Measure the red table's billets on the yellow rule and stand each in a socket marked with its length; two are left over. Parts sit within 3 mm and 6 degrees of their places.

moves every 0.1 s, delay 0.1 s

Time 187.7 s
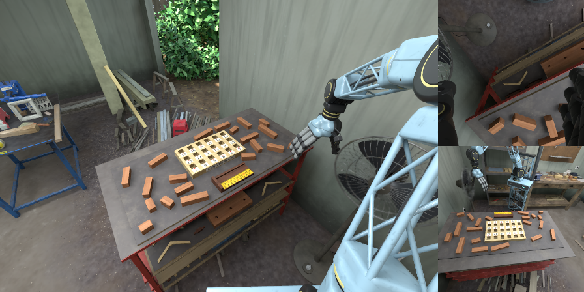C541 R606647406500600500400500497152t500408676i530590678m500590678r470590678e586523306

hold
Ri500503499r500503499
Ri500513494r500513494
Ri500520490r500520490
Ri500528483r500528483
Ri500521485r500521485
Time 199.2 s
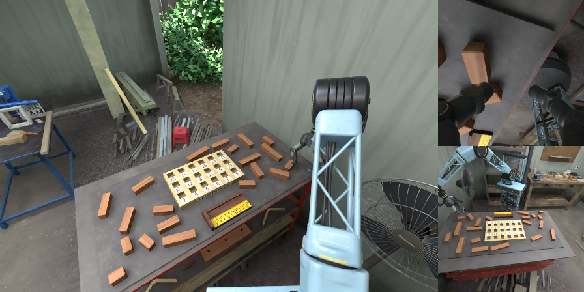C541 R608687424476594475573500431050t500463676i530625657m500536678r470625657e575561356

R485496511500499500500
R475498519500498500500
R471501521500498500500
R478503516
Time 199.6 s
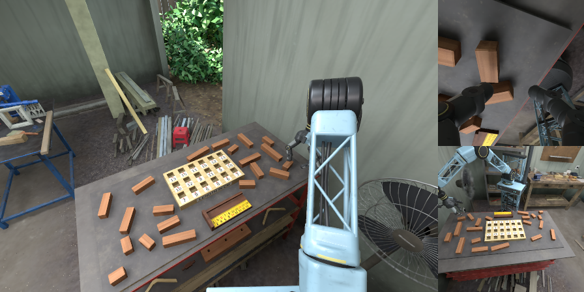C541 R601686429477594475574500433050t500463676i530625657m500536678r470625657e572562357

R490503507500499500500
R499502501
hold
hold
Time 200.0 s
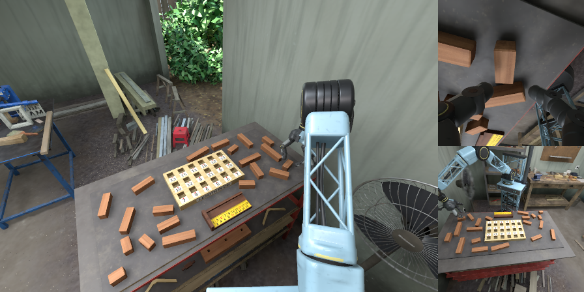C541 R597687432477594474575500434050t500463676i530625657m500536678r470625657e570564359

hold
R497504502500501500500t500501500m500498500
R494510504t500505500m500495500
R494517504t500508500m500491500
R496521503501501500500t500511500m500490500
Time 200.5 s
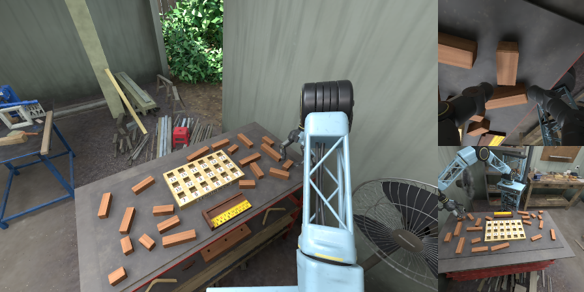C541 R596689433477594474574500433047t500464676i530625657m500534678r470625657e569565360

R499519501t500504500m500497500
R500514500t500508498i500497503m500488496r500497503
R500507500t500501500i500501500m500499500r500501500
Rt500501500m500498500
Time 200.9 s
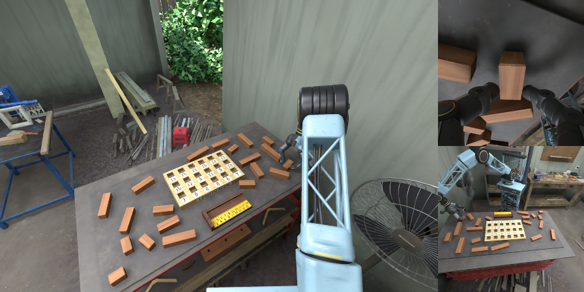C541 R595696434477594475574501432030t500472675i530624657m500525677r470624657e570569362

Rt500513496i500498502m500481494r500498502
Rt500524491i500494505m500464484r500494505
Rt500529487i500491508m500457477r500491508
Ri500492507r500492507
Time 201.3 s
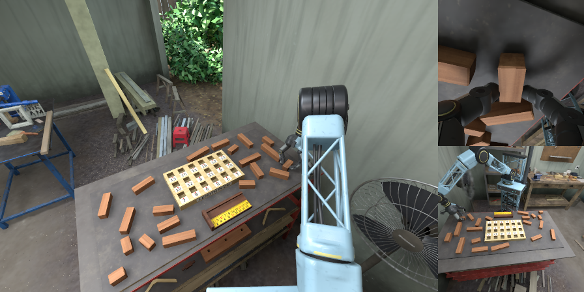C541 R595697434477594475574501432026t500474675i530622660m500523677r470622660e570569362

R500498500t500529487i500492506m500457477r500492506
R500491500i500493505r500493505
R497483498i500495503r500495503
R488470491
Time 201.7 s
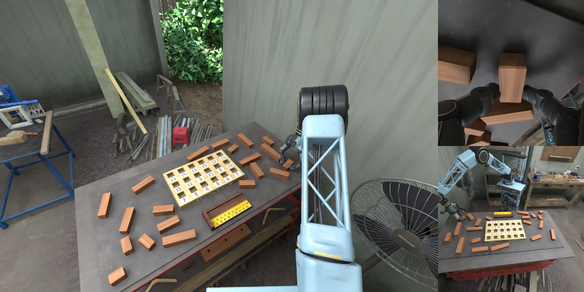C541 R595696434477594475574501432025t500475675i530609669m500523677r470609669e570568362

R476463482500502499500
R461471471500503499500
R449486463500504500500
R444498459499505500500
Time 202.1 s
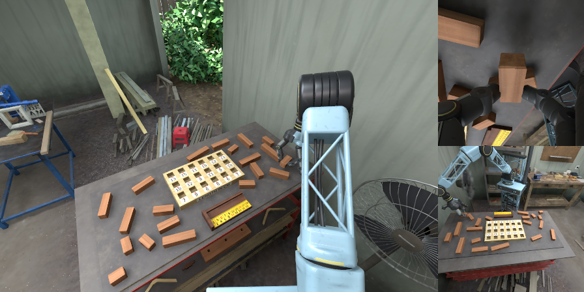C541 R586684427477594477572500431025t500475675i530603673m500523677r470603673e563555354

R443499457499505500500
R442499457499504501500
R442499458500504501500
R443500459500505500500
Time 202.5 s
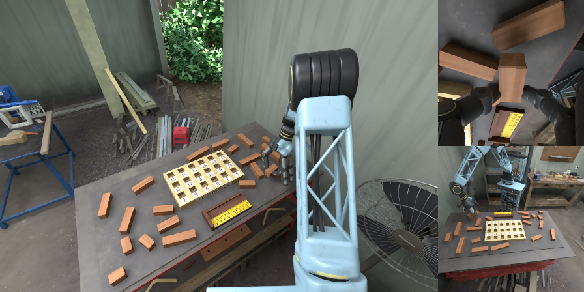C541 R562683410475594478567500426025t500475675i530603674m500523677r470603674e551542342

R443500458500505500500
R443500458499504500500
R443500458499504501500
R442500459499504501500
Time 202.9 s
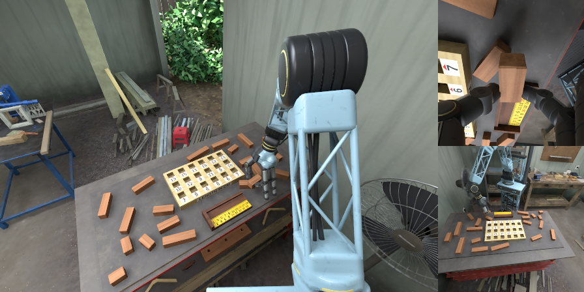C541 R539683392474594480562501422025t500475675i530603674m500523677r470603674e542532330

R443499458500504501500
R443499458500504500500
R444500459500505500500
R448501463499504501500
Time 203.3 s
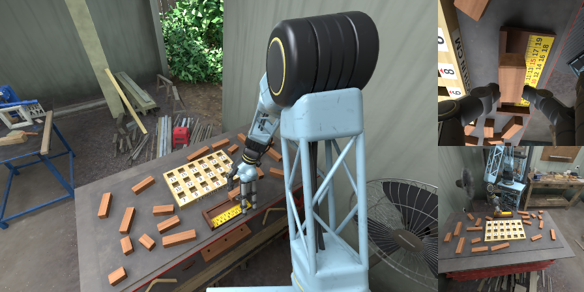C541 R515683375472594482557501418025t500475675i530603674m500523677r470603674e534525318

R457502468499503501500
R473508480
R487514490500501500500
R497515498
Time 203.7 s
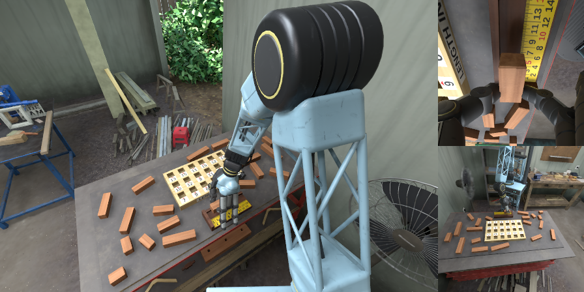C541 R497685362471594483553501415025t500475675i530603674m500523677r470603674e529522311

R500511500
R501505500500500501500
hold
hold
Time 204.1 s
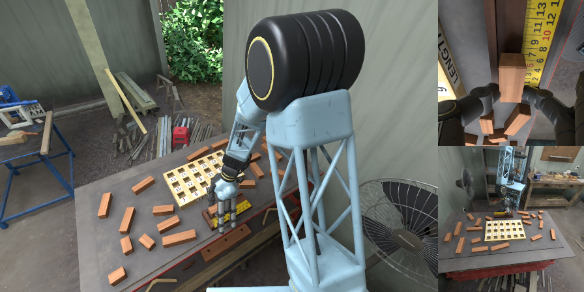C541 R497690361471594483553501415025t500475675i530603674m500523677r470603674e528525314

hold
R499501500
R498502499499500499500
R497505499
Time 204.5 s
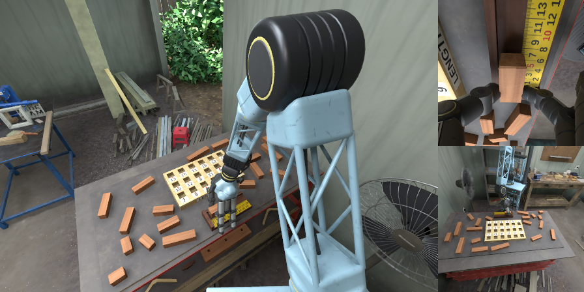C541 R496690361471594483552501415025t500475675i530603674m500523677r470603674e528525315

R497508499499500499500
R499508499
R500505500
hold
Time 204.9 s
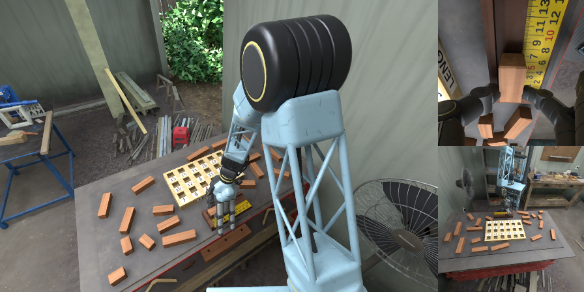C541 R496693360472594481553499415025t500475675i530603674m500523677r470603674e526526317

R500500500
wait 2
R496501500t500515495i500503498m500476491r500503498
R493501499499500500500t500499500i500501500m500499500r500501500
R494501499m500501500
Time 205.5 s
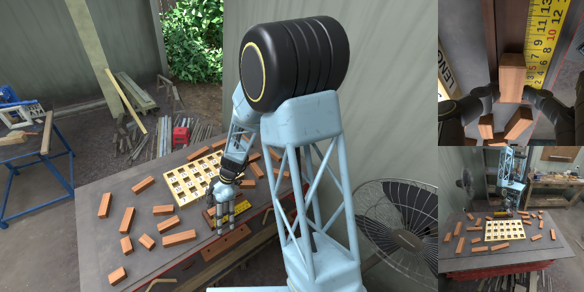C541 R494693360472594482553499415026t500474675i530602674m500523678r470602674e526527317

hold
Rt500500499
R501500500t500499500m500500499
R504500502498500504500t500496500i500503498m500504500r500503498
R509501505495500509500
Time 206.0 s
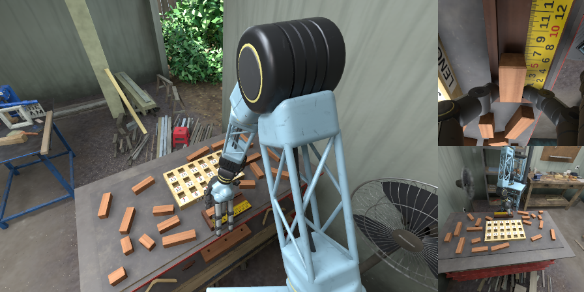C541 R494693360472594481553498415030t500472675i530603673m500525678r470603673e525527318

R518503510490500517500i500504498r500504498e525518536
R523503513486499524500i500511492r500511492e524530549
R521502513487500523500t500499501i500511492r500511492e521532546
R515502510491500517500i500507495r500507495e518525534
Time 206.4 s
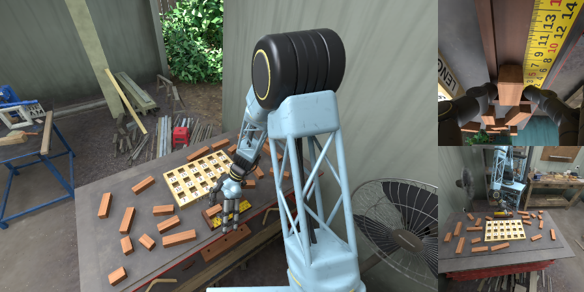C541 R499694363454583469553499415037t500469675i530609670m500529678r470609670e533534330

R508500504496500510500i500513489r500513489
Ri500510492m500501500r500510492
Ri500509492r500509492
Ri500508493r500508493
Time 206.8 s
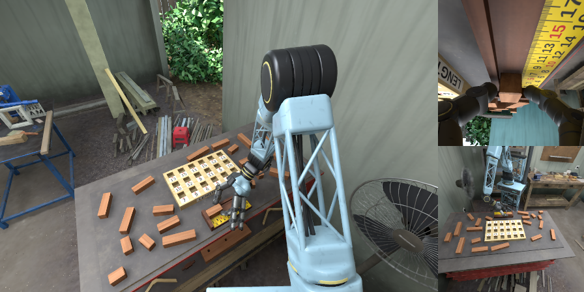C541 R503694366441572463553500415038t500468676i530618663m500529678r470618663e538540339

Rt500501500i500504496r500504496
R499500500499500500500t500504500m500496500
R498500499499500501500t500505500
Rt500505500i500501499m500496500r500501499
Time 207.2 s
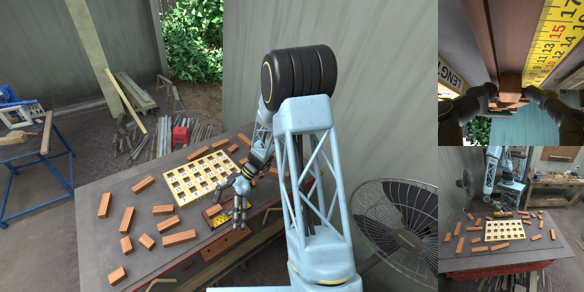C541 R503694366441572463553500415037t500469676i530624658m500529678r470623658e538540340

Rt500505500m500496500
Rt500505500m500496500
Rt500508497i500498502m500488496r500498502
Rt500518493i500493506m500471488r500494505
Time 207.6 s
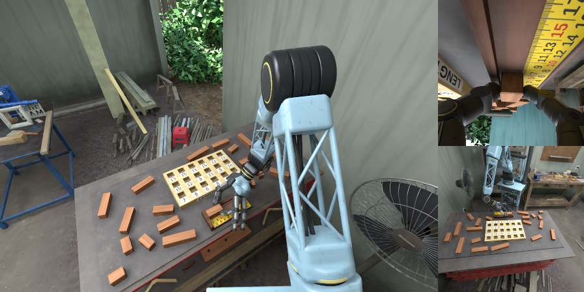C541 R502694365440571463553500415029t500474676i530625657m500526678r470624657e538541340

Rt500528487i500493506m500457477r500493506
R500495500t500528487i500492506m500457477r500492506
R501488501t500529487i500492506m500456477r500492506
R498469503505494503500i500492506r500492506
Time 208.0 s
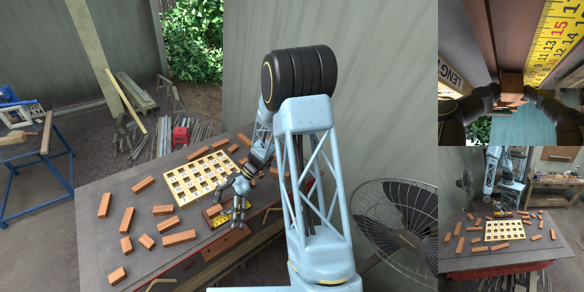C541 R502693365440571463553500415025t500476675i530616664m500524677r470616664e538540339

R494450505511486507500i500492505r500492505
R486441508520476513500i500492505r500492505
R480446510527468517500i500492505r500492505
R477464512530464519500i500492505r500492505
